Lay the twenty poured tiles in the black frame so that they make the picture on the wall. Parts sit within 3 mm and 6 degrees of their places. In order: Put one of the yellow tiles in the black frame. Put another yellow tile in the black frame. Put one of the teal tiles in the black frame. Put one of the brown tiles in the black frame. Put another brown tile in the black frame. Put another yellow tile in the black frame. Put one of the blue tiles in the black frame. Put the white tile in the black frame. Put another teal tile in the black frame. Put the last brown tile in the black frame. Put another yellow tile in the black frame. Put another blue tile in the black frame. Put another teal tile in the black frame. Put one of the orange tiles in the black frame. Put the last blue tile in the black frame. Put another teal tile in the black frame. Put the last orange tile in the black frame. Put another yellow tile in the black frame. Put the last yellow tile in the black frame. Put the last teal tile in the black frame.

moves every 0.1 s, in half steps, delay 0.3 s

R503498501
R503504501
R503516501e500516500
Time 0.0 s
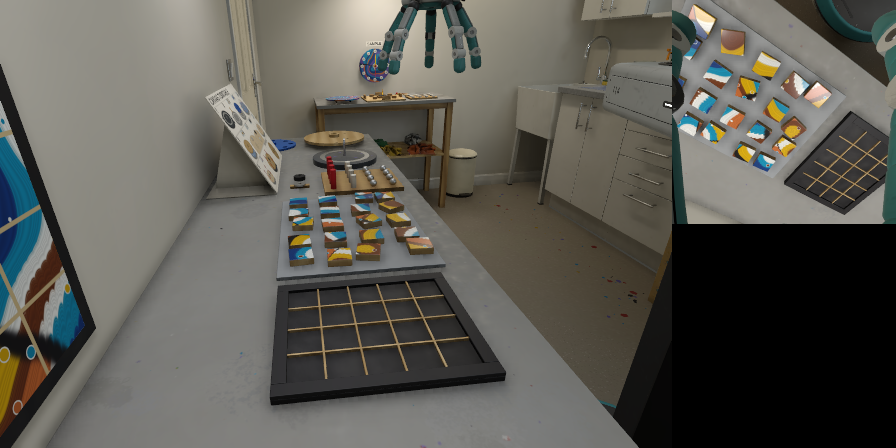C524 R541508445500600500477500403158t500410647i585472647m553573647r447573647l415472647e623396408

R503530501e502534499
R503544501e500544500
R503550501e496544501
R503550501e496542501
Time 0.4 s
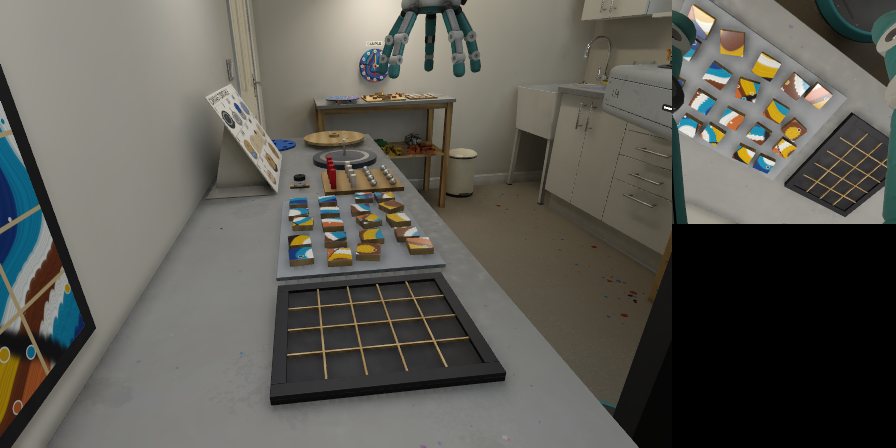C524 R541513445500600500477500403158t500410647i585472647m553573647r447573647l415472647e622400408

R503542501e500542500
R502538499e502542499
R502540499e500542500
R503540501e500542500
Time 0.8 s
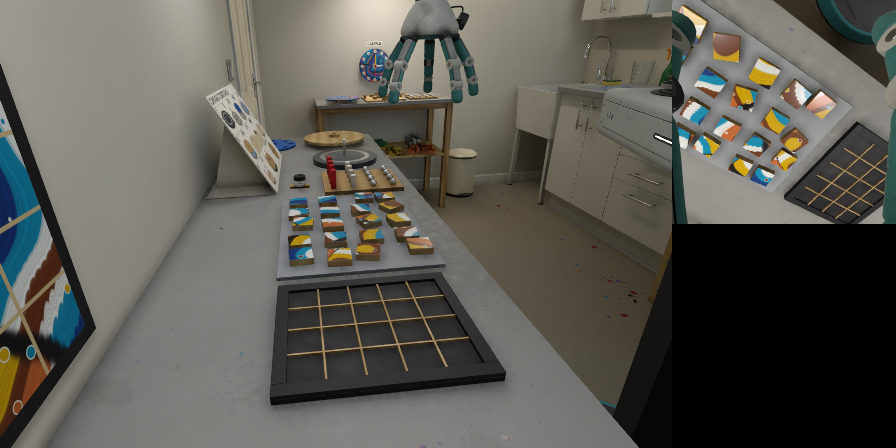C524 R541522445500600500477500403158t500410647i585472647m553573647r447573647l415472647e622409409

R503538501e502542499
R503528501e506542498
R503514501e506528498
hold
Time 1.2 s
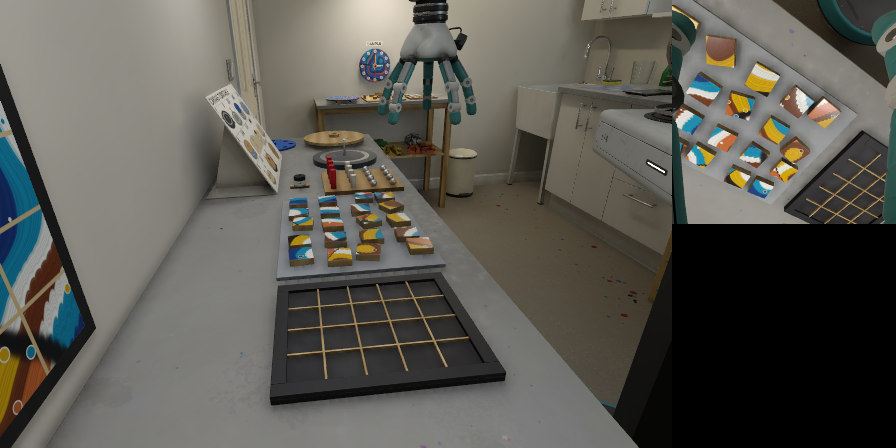C524 R541531445500600500477500403158t500410647i585472647m553573647r447573647l415472647e622418409

R501498502
hold
hold
hold
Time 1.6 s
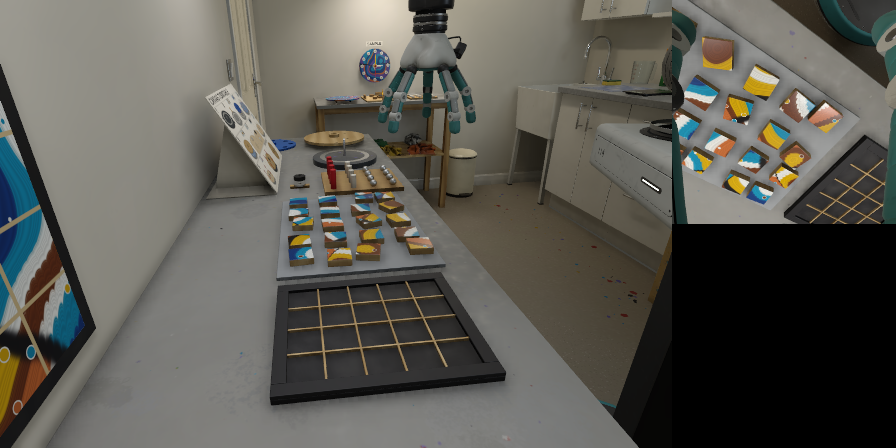C524 R541532445500600500477500403158t500410647i585472647m553573647r447573647l415472647e623421408

Ri503499499l497499499
Ri512496494l488496494
Ri519494489l481494489
Ri516495491l484495491
Ri513496491l487496491
Ri511496491l489496491
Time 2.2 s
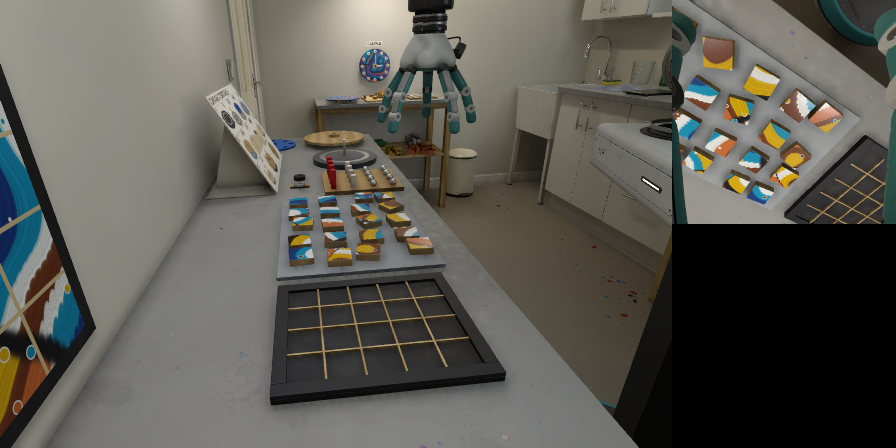C524 R541533445500600500477500403158t500410647i595469642m553573647r447573647l405469642e623421408

Ri505498495l495498495
Ri508498493l492498493
Rt500501500i505499495m499499500r501499500l495499495
R496510500500494500500t500504500m497496500r503496500
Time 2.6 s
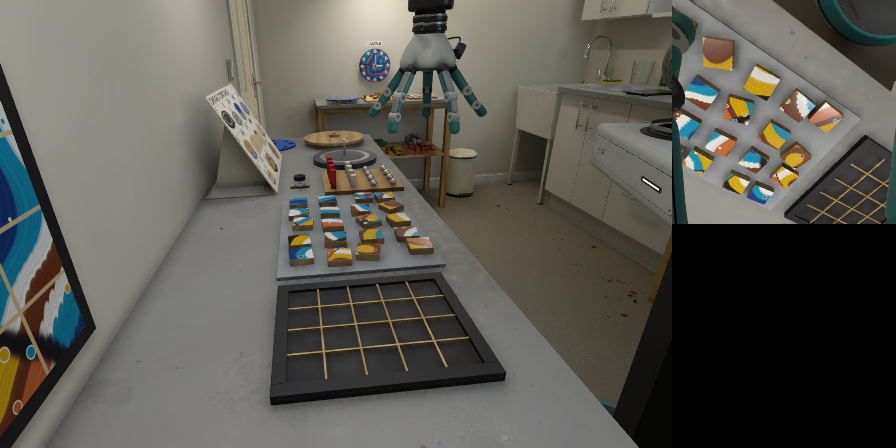C524 R541533445500600500477500403158t500410647i607465634m553573647r447573647l393465634e623421408

R487526501500486500500t500508500i502499498m496494500r504494500l498499498
R475550501500474500500t500510500m495492500r505492500
R465570503498464501500t500510500m494492500r506492500
R462580502498462501500t500508500m494491500r506491500
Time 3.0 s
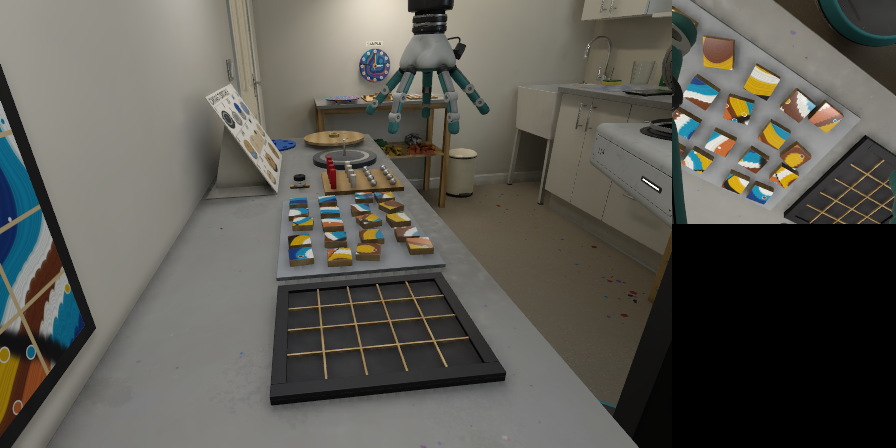C524 R540534445500600500480500402158t500413647i612464630m551570647r449570647l388464630e620422409

R464582501501464502500t500507500m494491500r506491500
R474570500501472502500t500505500m494491500r506491500
R487556499501484502500t500506500m493491500r507491500
R498536501501494502500t500506500m493491500r507491500
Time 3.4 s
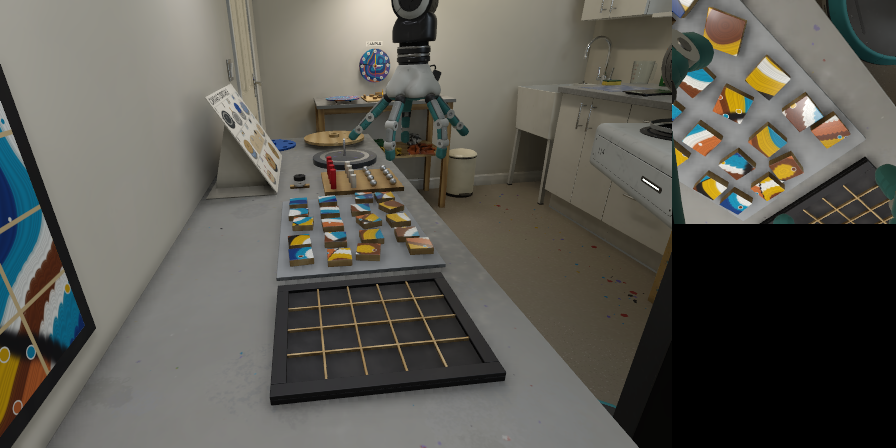C524 R532549445501600499504499400133t500425647i613463629m544560647r456560647l387463629e606426415

R503520501t500507500m493491500r507491500
R503508501t500508500m493491500r507491500
Rt500508500m493491500r507491500
Rt500509500m493491500r507491500
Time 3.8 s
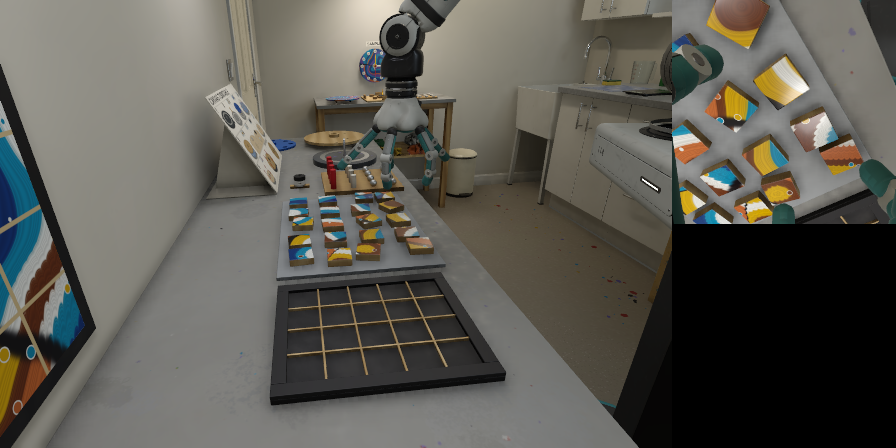C524 R529560445500600500515500401111t500432647i613463629m536549647r464549647l387463629e600429417

Rt500508500m493490500r507490500
Rt500509500m493490500r507490500
Rt500509500m496495500r504495500
R503498501t500511500m497495500r503495500
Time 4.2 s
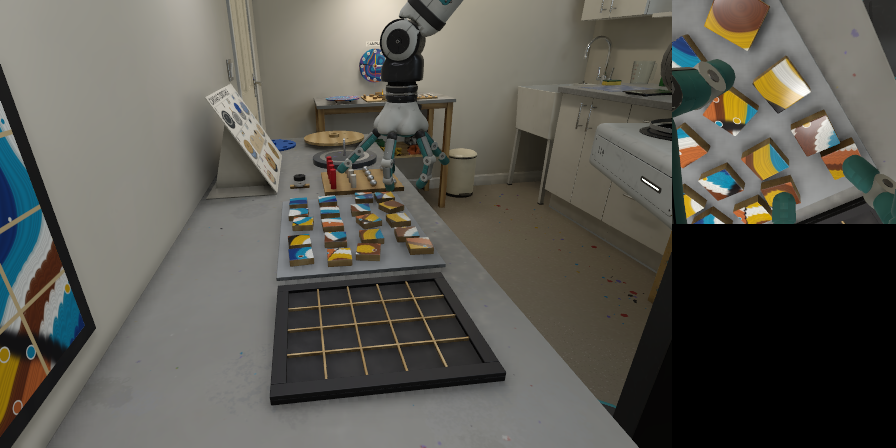C524 R529561445500600500515500401087t500442647i613463629m528539647r472539647l387463629e599429417

Rt500511500m498497500r502497500
R504496500t500511500
Rt500507498i499500501m495494498r505494498l501500501
R503498501t500502500i500501500m499499500r501499500l500501500
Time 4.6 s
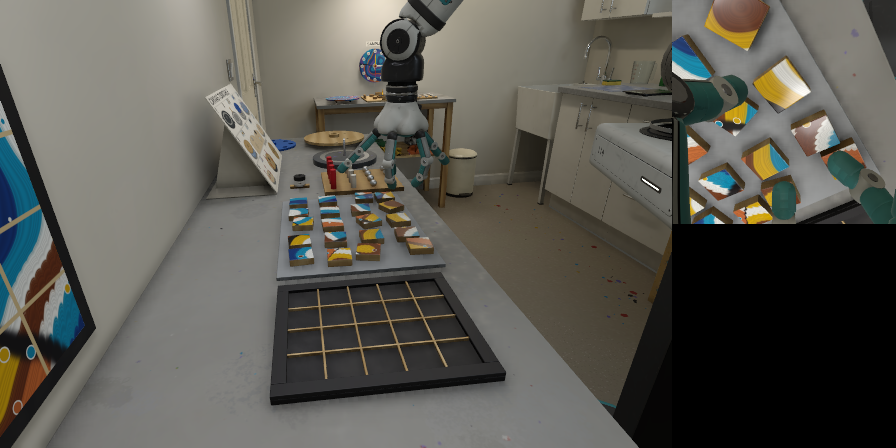C524 R529561445500600500515500401064t500456647i613463629m523531647r477531647l387463629e600429417

Rt500502500i500500499l500500499
R501504502
R503518503t500502500i503499497m501501500r499501500l497499497
R504536505500498500500
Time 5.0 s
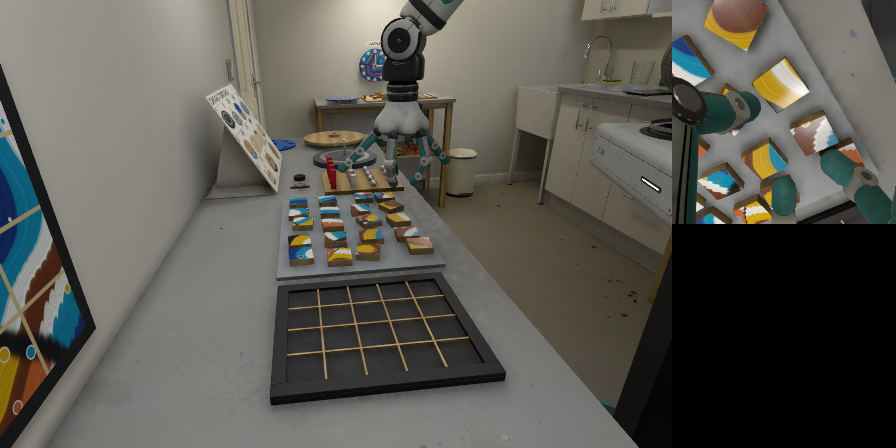C524 R529561445500600500515500401055t500462646i612464630m520527646r480527646l388464630e600429417

R507554506i504499496l496499496
R507562506i503499497l497499497
R507556506
R504540505500498500500
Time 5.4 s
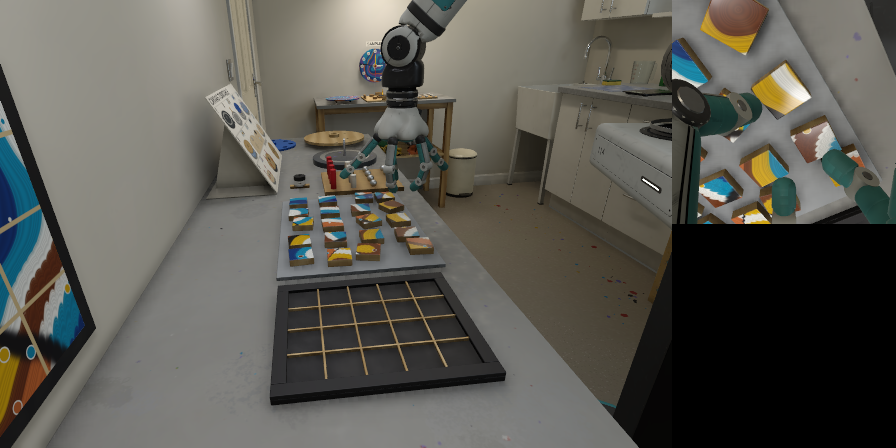C524 R530566445500600500516500401056t500464647i611464631m521529647r479529647l389464631e595432419

R503524503
R503514501
hold
hold
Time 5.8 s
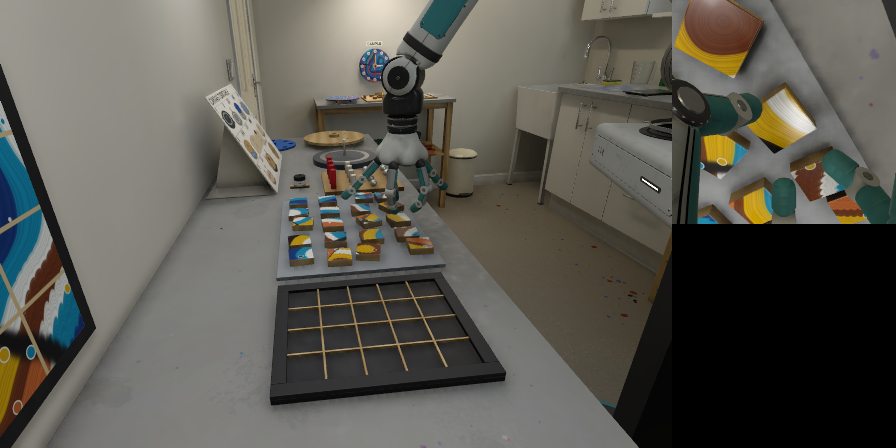C524 R530577447500600500517500401056t500464647i612464630m521529647r479529647l388464630e590436422

hold
R502508499
R502516499
R502522499
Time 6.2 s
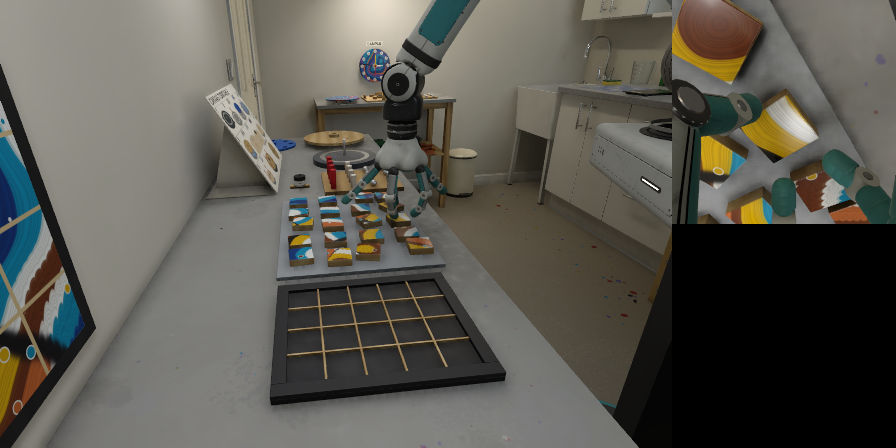C524 R530579447500600500517500401056t500464647i612464630m521529647r479529647l388464630e589436422

R502520499
R502514499
R500510500
hold
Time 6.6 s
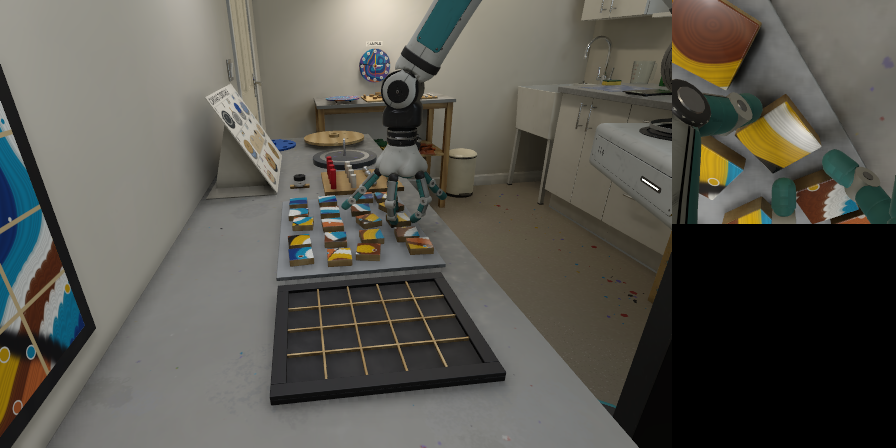C524 R530583446500600500517500401056t500464647i612464630m521529647r479529647l388464630e587438423

R503500501
hold
hold
Rt500502500i501499499m499499500r501499500l499499499
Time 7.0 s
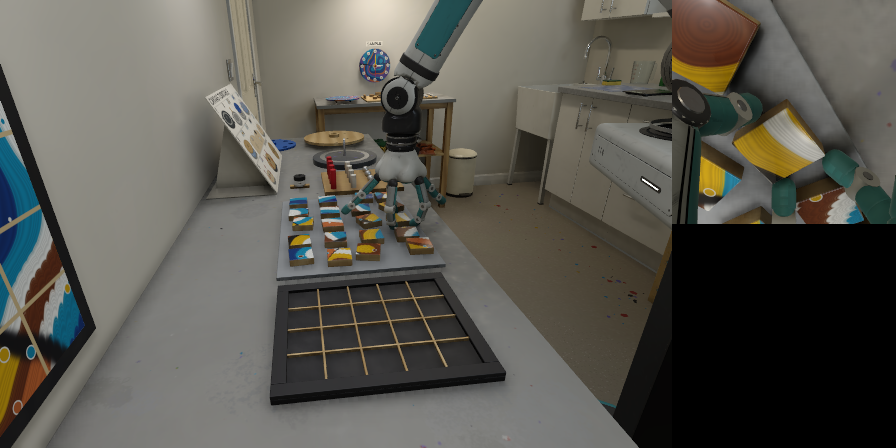C524 R530584446500600500517500401056t500464647i612464630m521529647r479529647l388464630e586439423

Rt500505500m497496500r503496500
Rt500505500
Rt500505500i501500499m497496500r503496500l499500499
Rt500501500m497496500r503496500
Rt500502499m499498499r501498499
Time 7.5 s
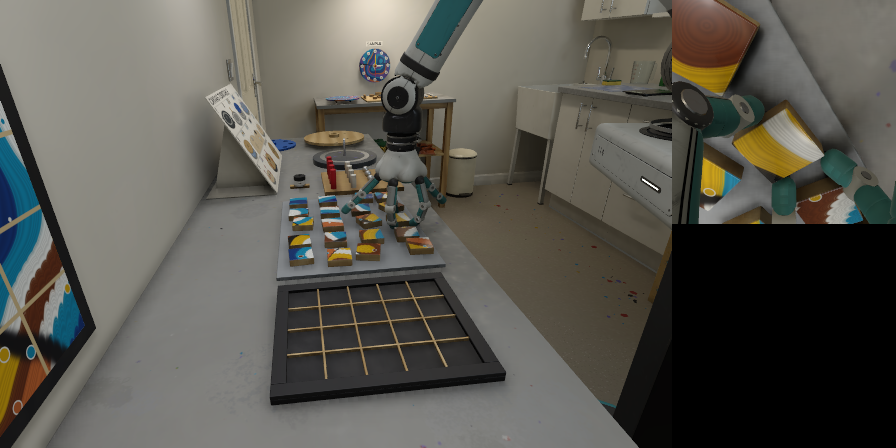C524 R530584446500600500517500401049t500468647i612463630m519526647r481526647l388463630e586439423

R503496501t500503499i499500501l501500501
R503480501i499500501l501500501
R500464494i498501501l502501501
R486466458498502501500i499501501l501501501
R468478420497502499500
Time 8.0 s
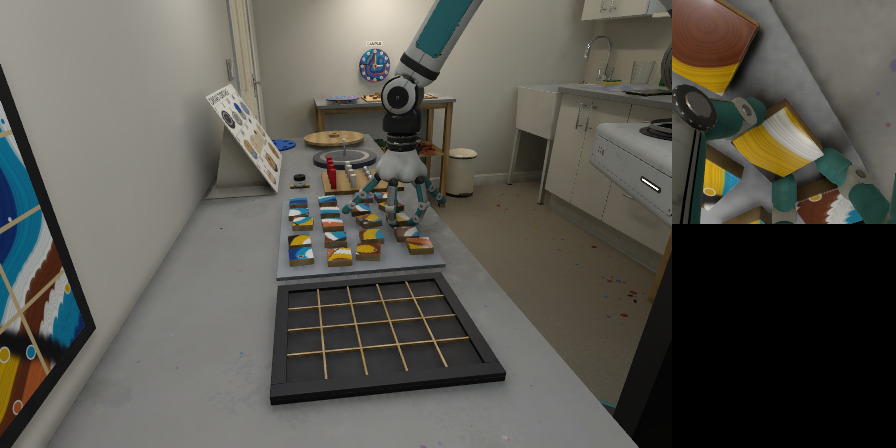C524 R530584446500600500517500401047t500468647i611464631m518525647r482525647l389464631e587438423

R456488395497502497500i497501503l503501503
R453492383497502497500
R452494379495502498500i498500501l502500501
R454496380495502498500i501499499l499499499
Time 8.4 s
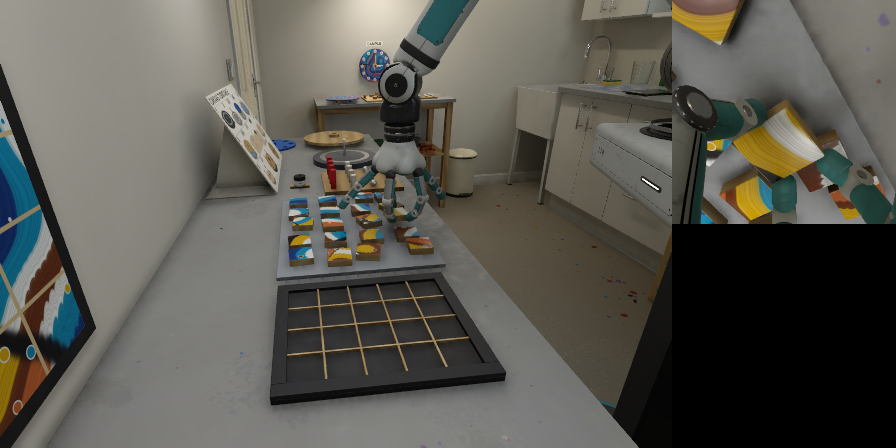C524 R526578435501600499516499401047t500468647i610465632m518526646r482526646l390465632e587437416

R453496381495502498500
R452496381495502498500
R452496381495502498500
R452496381496504500500
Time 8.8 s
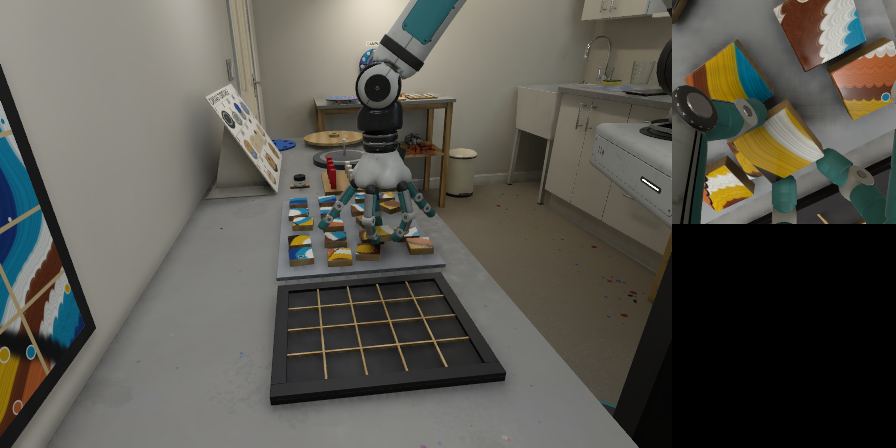C524 R514577406503600496514496401047t500468647i607465635m518526646r482526646l393465635e581439405

R452496381496504500500
R454498380495502498500
R453498381495502498500
R453498383495502498500
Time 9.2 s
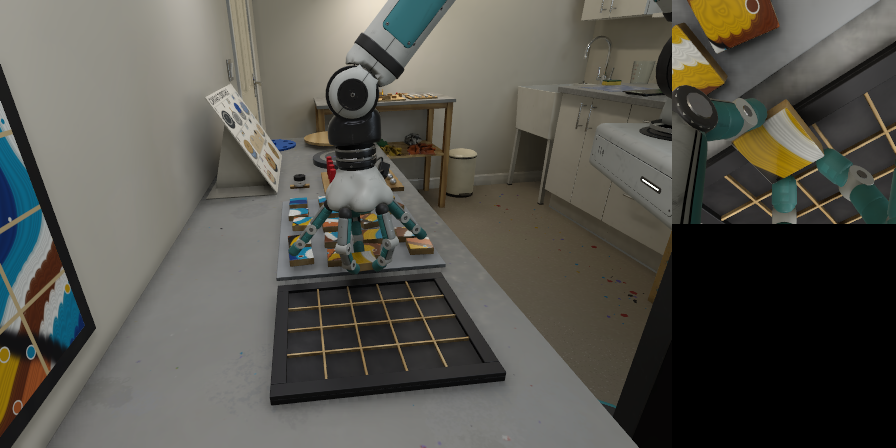C524 R504577383505600494512494401047t500468647i609464633m518526646r482526646l391464633e575445394

R455498389495502498500m501498500r499498500
R461500397
R469500418496502500500
R478500440
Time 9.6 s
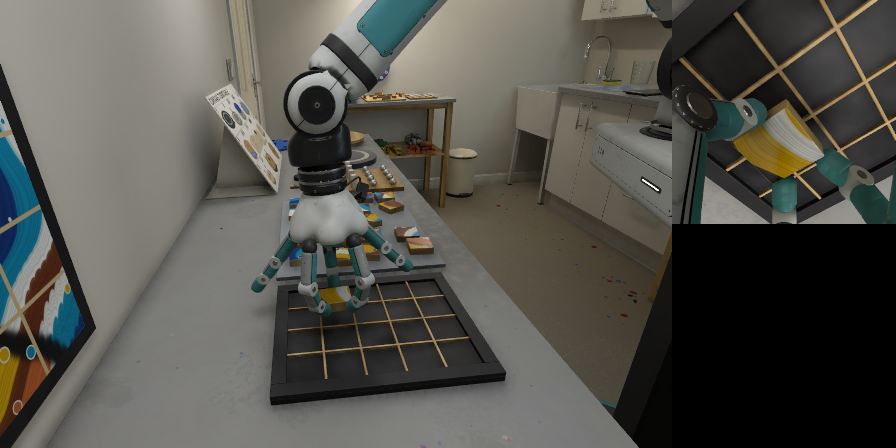C524 R494577358507599492510491401047t500468647i609464633m518526646r482526646l391464633e569455383

R487504468
R496510489
R500506500
hold
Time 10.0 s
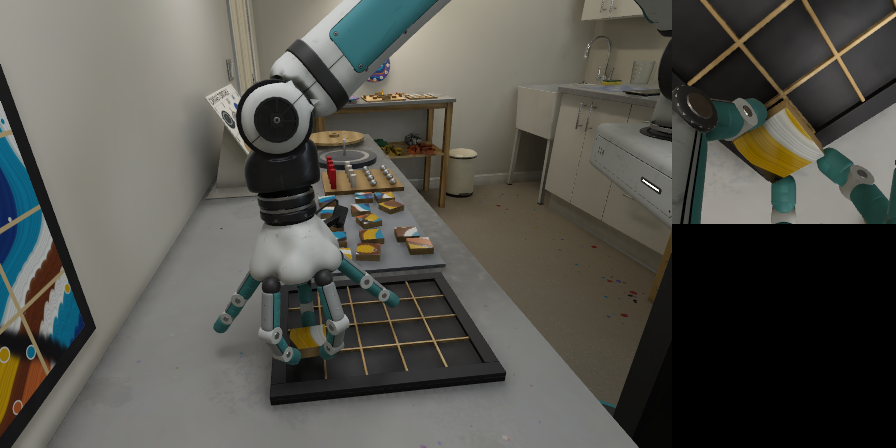C524 R487578341508599490509489401048t500468647i609464633m519526647r481526647l391464633e565463377

hold
hold
hold
R503506503
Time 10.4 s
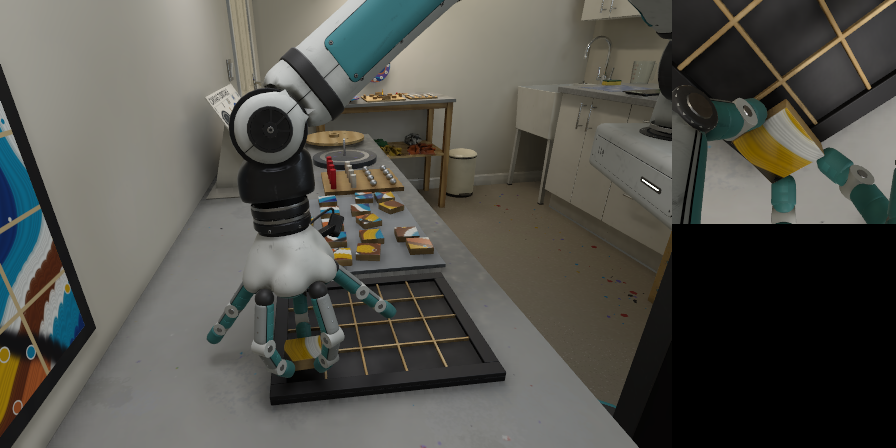C524 R487579340508599489509489401048t500468647i609464633m519526647r481526647l391464633e565463377

R503516503501500497500
R503518503
R503512501500498500500
R503504501
hold
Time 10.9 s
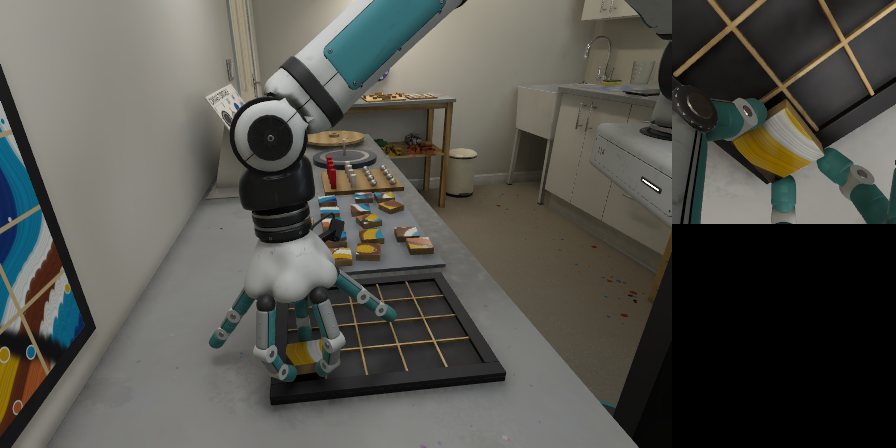C524 R487582341509599490509489401048t500468647i609464633m519526647r481526647l391464633e564465376

R500498504
R498500505
hold
R501498502
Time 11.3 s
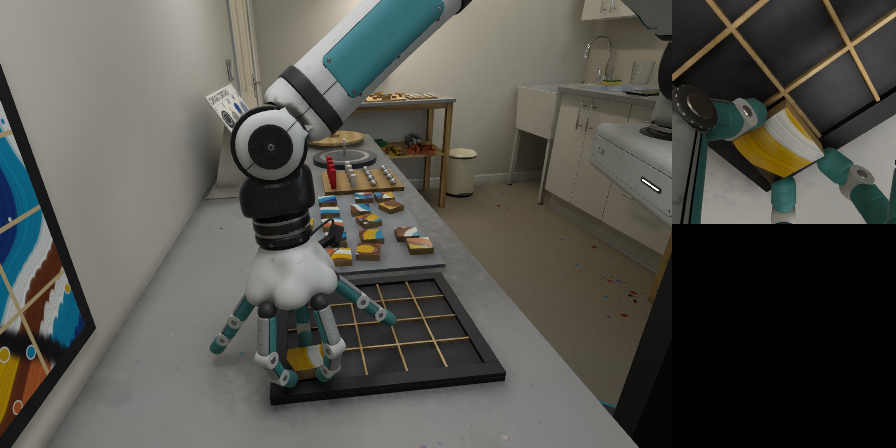C524 R487583341509599490510489401048t500468647i609464633m519526647r481526647l391464633e563466376

hold
hold
Rt500502499
Rt500501500m500499500r500499500
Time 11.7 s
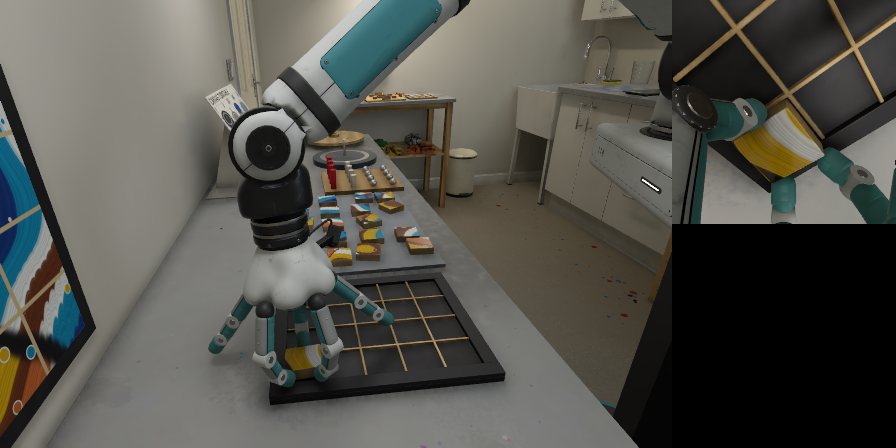C524 R487583341509599490510489401048t500468647i609464633m519526647r481526647l391464633e563466376

Rt500499500m500501500r500501500
Rm501501500r499501500
Rt500499500m501501500r499501500
Rt500499500m501501500r499501500
Rt500497500m502503500r498503500
Ri501500499l499500499
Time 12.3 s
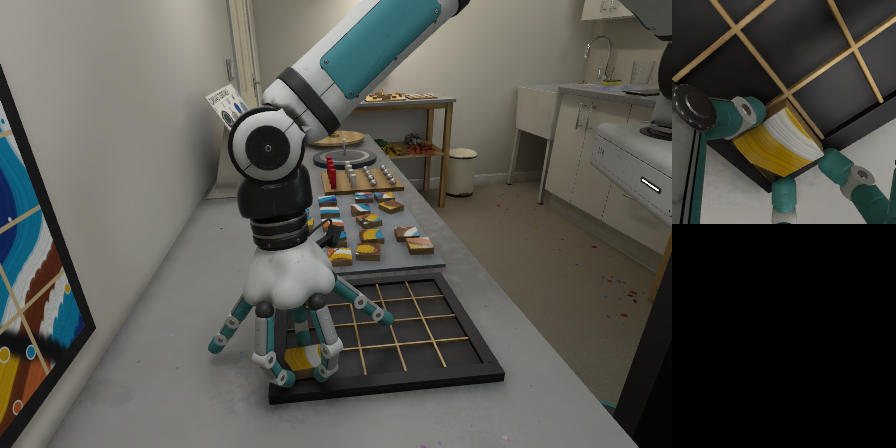C524 R487583341509599490510489401050t500467647i609464633m519527647r481527647l391464633e563466376

Ri503499498l497499498
Ri503499497l497499497
R503494501i504499496l496499497
R501480504500502500500
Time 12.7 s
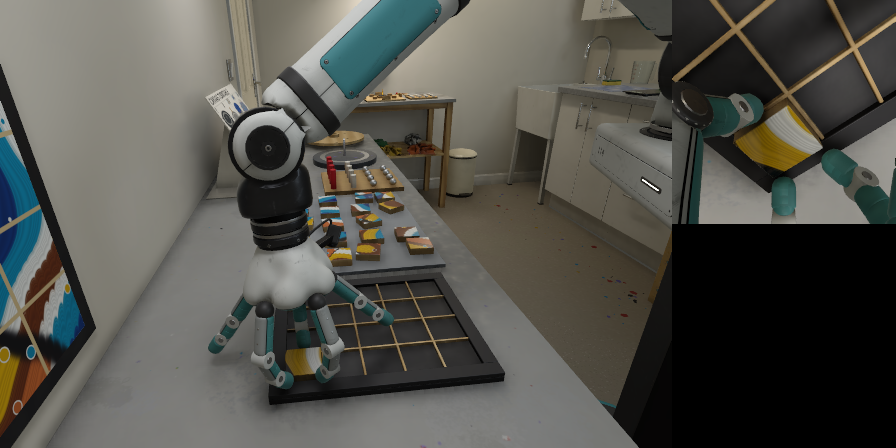C524 R487583341509599490510489401056t500464647i609464633m521529647r479529647l391464633e563466376

R501464513500506500500
R497462546504524500500
R493466585506544500500l499500498
R489476612508558499500
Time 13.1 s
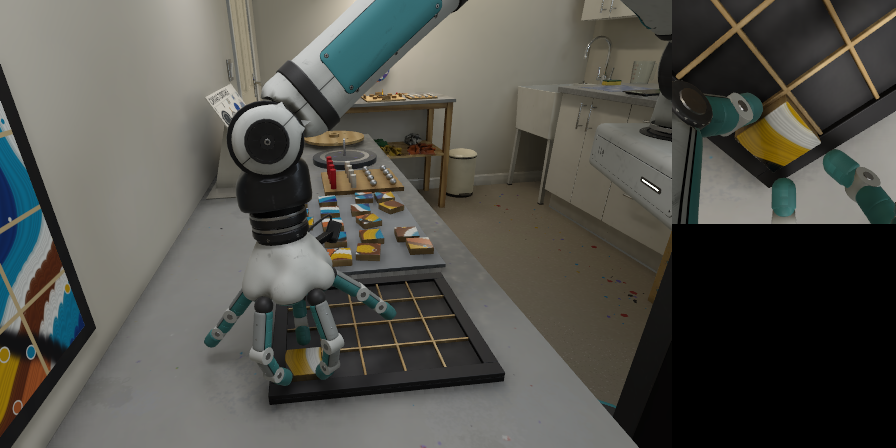C524 R487579342509599490508489401057t500464647i612463629m521529647r479529647l388464630e564464377

R487484624508564499500l497499497
R486488626508566499500
R487490628508568499500l496499496
R487492628508568499500l497499497
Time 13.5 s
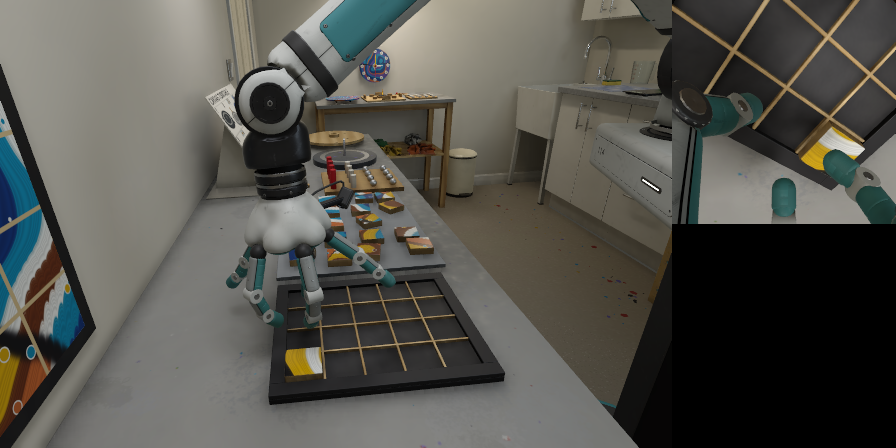C524 R484574367505600493464495407057t500464647i613463629m521529647r479529647l390464632e565458387

R488494627508566499500
R488496627507566501500
R488498626508566503500
R488500621507564501500
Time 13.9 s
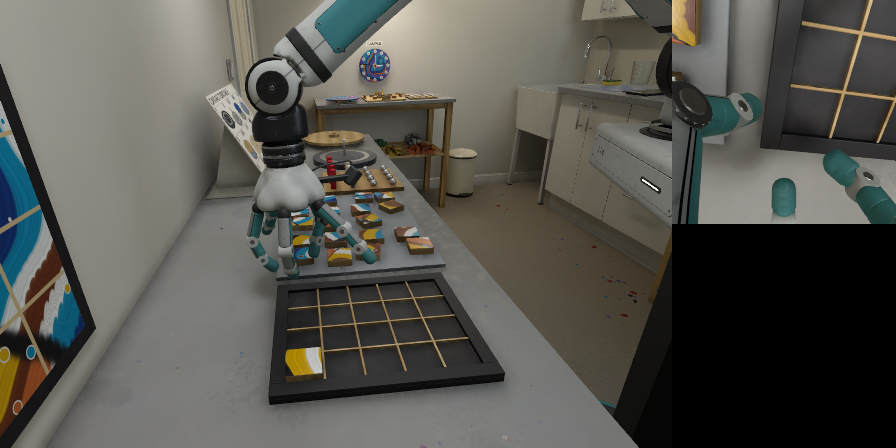C524 R480573394503600496423500436057t500464647i613463629m521529647r479529647l389464631e565456398

R489504608505558502500
R492514583503544503500
R496520555503528503500
R500520528503514501500
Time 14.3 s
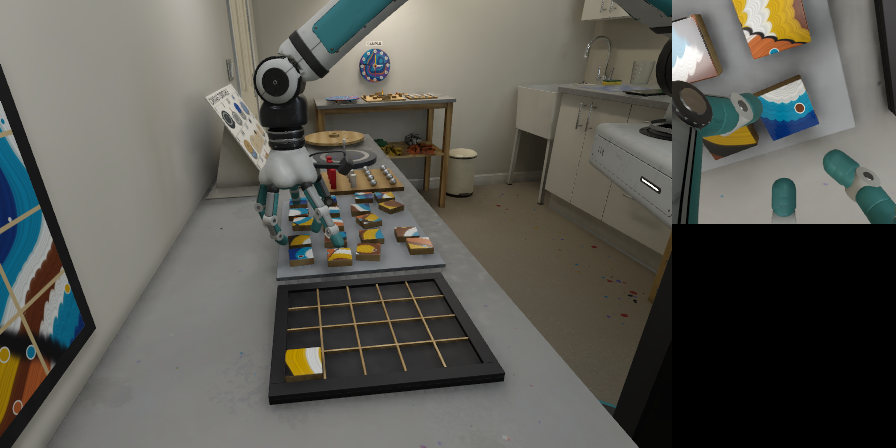C524 R477574418500600499403500476057t500464647i613463629m521529647r479529647l388464630e564458409

R499514509
R501506502
hold
hold
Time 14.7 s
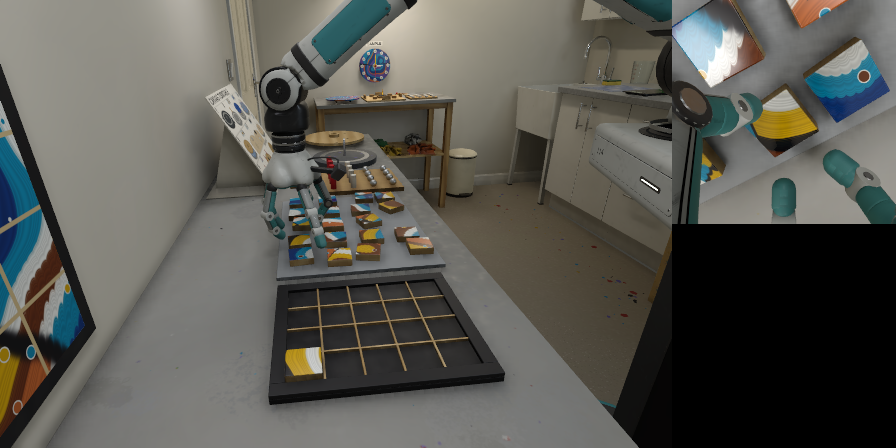C524 R477578423500600500401500485057t500464647i613463629m521529647r479529647l388464630e563461412

hold
R503508501
R503518501500498500500
R503522503
R503520501
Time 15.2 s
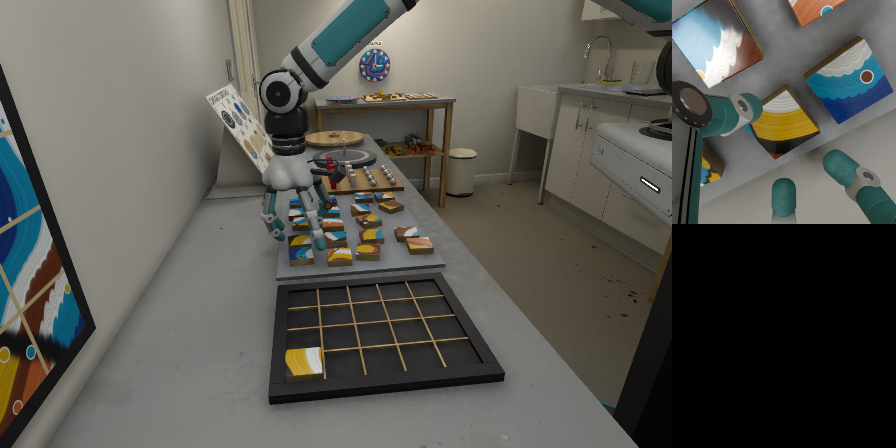C524 R477579424500600500401500485057t500464647i613463629m521529647r479529647l388464630e562461412

R503514501
R503510501
hold
hold
